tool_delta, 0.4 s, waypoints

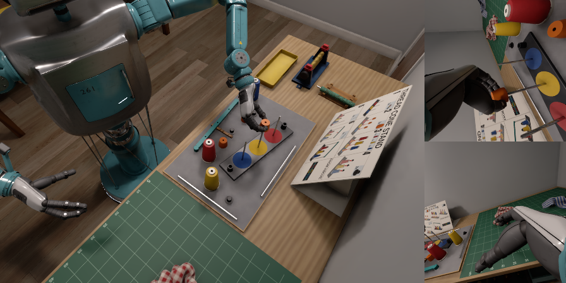R -361 651 269, 75 50 42, 49 0 -87, 96, tips 15 -12 123, 21 106 124, 4 106 125. L 180 691 525, 71 65 -27, 33 3 94, 26, tips 17 -27 124, 21 -69 125, 4 -67 124. Base. Camera 860, 1 84 55, 100 -1 0

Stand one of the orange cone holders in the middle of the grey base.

R500500500 L547503539501500499485t501477493i500517495m500506498 B500500500
